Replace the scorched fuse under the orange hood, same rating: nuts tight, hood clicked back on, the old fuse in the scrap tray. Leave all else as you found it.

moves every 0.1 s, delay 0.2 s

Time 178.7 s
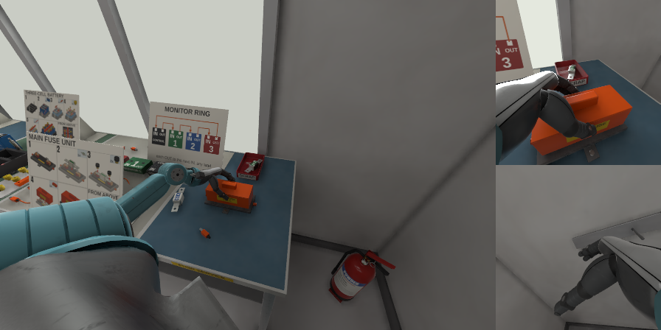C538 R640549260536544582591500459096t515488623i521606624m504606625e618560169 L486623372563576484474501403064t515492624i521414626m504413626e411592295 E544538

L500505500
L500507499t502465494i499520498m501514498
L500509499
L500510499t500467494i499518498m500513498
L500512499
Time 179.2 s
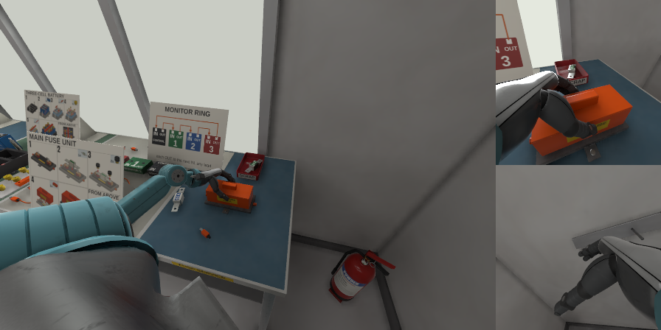C538 R640549260536544582591500459096t515488623i521606624m504606625e618560169 L486624372563576484474502403064t517492624i521414625m504414625e411593295 E544538

L500514499t499468495i499518499
L500516499t500468495
L501517499
L500501501500500500500
L501500500499499501500
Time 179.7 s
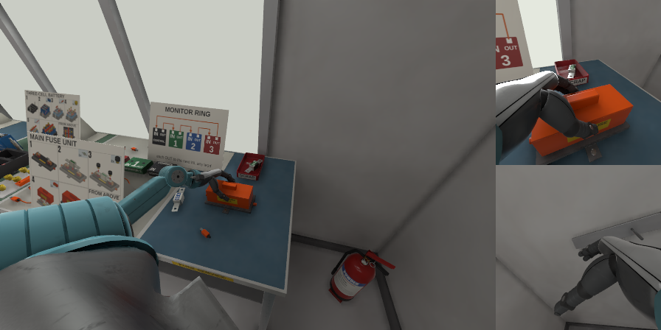C538 R640549260536544582591500459096t515488623i521606624m504606625e618560170 L486625373564575485474503404064t519493624i522414625m505414625e412593296 E544538

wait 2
Lt501466494
L500503500
L500503499t501474497i500514499m500509499
L500501499500500501500t500491500i500505500m500503500
L501500499t500501500i500499500m500499500
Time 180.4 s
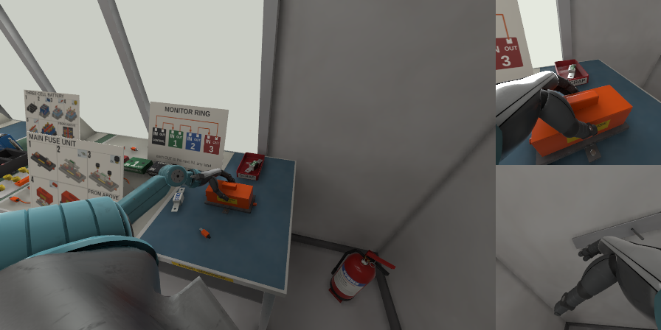C538 R640549260536544582591500459096t515488623i521606624m504606625e618560169 L486624372564576485474502403064t517493624i521414626m504414625e411593295 E544538

Lt500502500
Lt500502500i500499500m500499500
Lt500502500i500498500m500498500
L500499499500501500500t500506500i500495500m500495500
L498492500t499510500i500488500m500488500
L495483501t499508500i500490500m500491500
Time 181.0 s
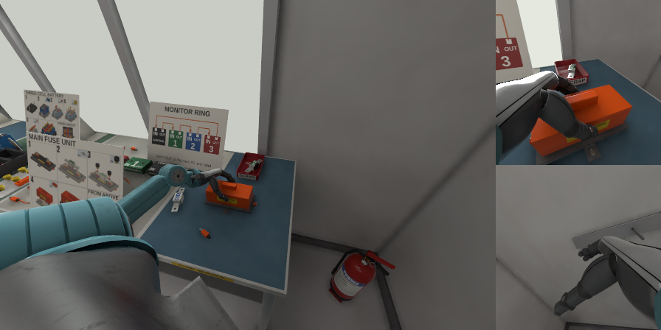C538 R640549260536544582591500459096t515488623i521606624m504606625e618560169 L486624372563576485474502403070t517496624i521411626m504411625e411593295 E544538

L492473502500499500500t499504500i500496500m500496500
L489466502i500502500
L483464497t500499500
L476466492499500500500
L471471489
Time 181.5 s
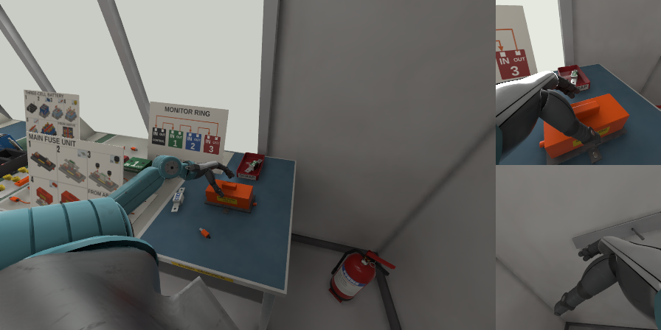C538 R640549260536544582591500459096t515488623i521606624m504606625e618560169 L484616372563576485474502403088t516505624i521401626m504402626e408589296 E544538

L470475488
L475481489
L482487492
L490494496
hold
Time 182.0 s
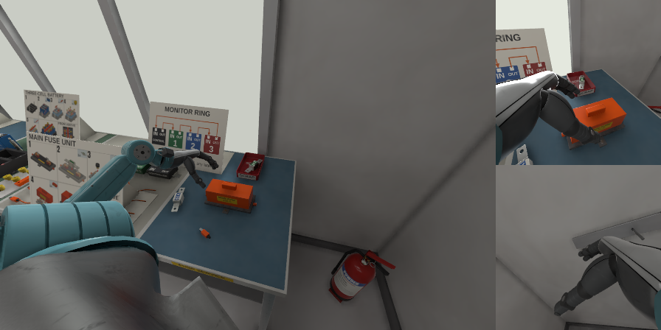C538 R640549260536544582591500459096t515488623i521606624m504606625e618560169 L469599367563576484474501403086t516504624i521403626m504402626e402585289 E544538

L500500500
hold
hold
hold
hold
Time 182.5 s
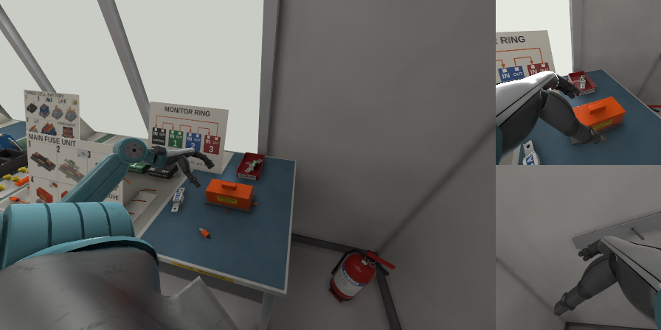C538 R640549260536544582591500459096t515488623i521606624m504606625e618560169 L467597366563576484474501403086t516504624i521403626m504402626e401584288 E544538

hold
hold
hold
hold
hold
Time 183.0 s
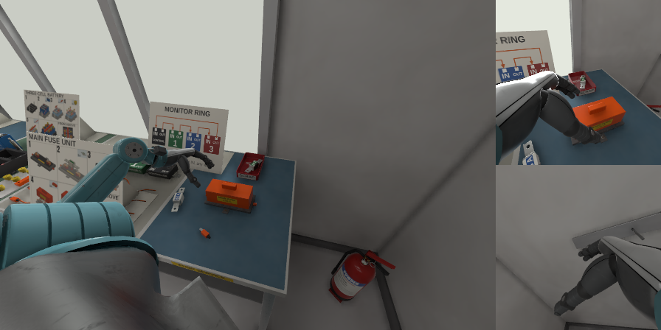C538 R640549260536544582591500459096t515488623i521606624m504606625e618560169 L467597366563576484474501403086t516504624i521403626m504402626e401584288 E544538

done
